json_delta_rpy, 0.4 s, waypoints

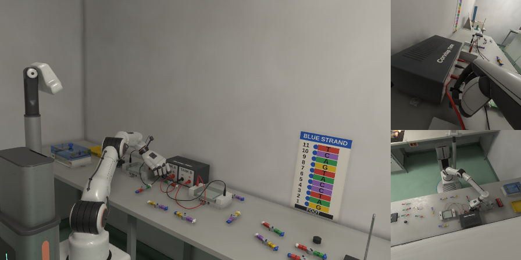R 764 241 32, 38 -6 -92, -5 -100 5, 0, tips 25 52 154, 26 78 157, 9 64 89, -15 61 80, -32 59 72. Base. Camera -588 -926 720, 80 56 -21, 59 -81 7

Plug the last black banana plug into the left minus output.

{"arm": {"position": {"x": 4.2, "y": 0.7, "z": 0.8}, "rotation": {"roll": 0.0, "pitch": 3.4, "yaw": -2.0}, "thumb": {"thumb_x": 4.5, "thumb_y": 27.5, "thumb_z": -15.8}, "index": {"index_x": 5.5, "index_y": -25.5, "index_z": -17.6}, "middle": {"middle_x": 0.0, "middle_y": 0.1, "middle_z": 0.1}, "ring": {"ring_x": 0.3, "ring_y": 0.8, "ring_z": -0.5}, "little": {"little_x": 0.5, "little_y": -0.2, "little_z": 0.1}}}
